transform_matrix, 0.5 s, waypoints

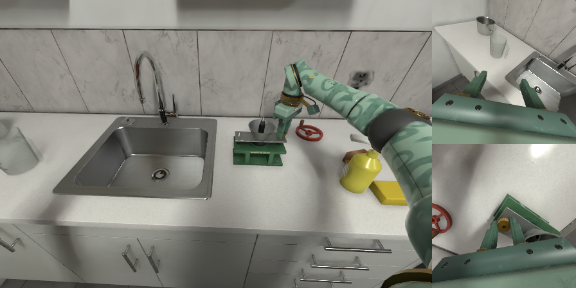R 530 -519 1004, 0 0 -100, -28 96 0, 26. L 545 287 1170, 86 7 -50, 9 -100 1, 72. Base. Head -28 38. Camera 138 -40 1400, 70 -36 -62, -46 -89 0
right matrix: -0.959 -0.284 0.002 0.530 -0.284 0.959 -0.002 -0.519 -0.001 -0.002 -1.000 1.004; gripper: 0.026
left matrix: 0.495 0.088 0.864 0.545 0.051 -0.996 0.072 0.287 0.867 0.009 -0.497 1.170; gripper: 0.072
base: 0.000 0.000 0.000
head: -0.482 0.665

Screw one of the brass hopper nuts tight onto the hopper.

right matrix: -0.889 -0.458 0.007 0.530 -0.458 0.889 -0.004 -0.520 -0.004 -0.007 -1.000 1.025; gripper: 0.041
left matrix: 0.495 0.088 0.864 0.545 0.051 -0.996 0.072 0.286 0.867 0.009 -0.498 1.170
